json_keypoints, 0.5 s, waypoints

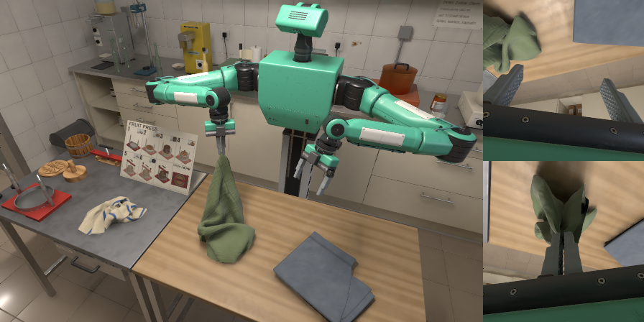R 465 -181 347, 14 10 -98, -55 83 0, 3. L 510 175 341, 32 -21 -92, 52 85 -1, 100. Camera 1311 291 985, -74 -34 -58, -41 91 0
{"right": {"points": [447.7, -193.0, 465.0, 471.3, -191.0, 346.8, 458.4, -171.5, 346.9]}, "left": {"points": [471.9, 200.1, 451.7, 541.8, 226.1, 340.3, 479.1, 123.9, 341.5]}}

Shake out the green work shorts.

{"right": {"points": [448.4, -197.2, 553.1, 473.6, -191.8, 435.3, 458.5, -172.0, 435.6]}, "left": {"points": [454.5, 215.3, 445.6, 536.4, 218.0, 340.2, 459.4, 129.9, 343.1]}}
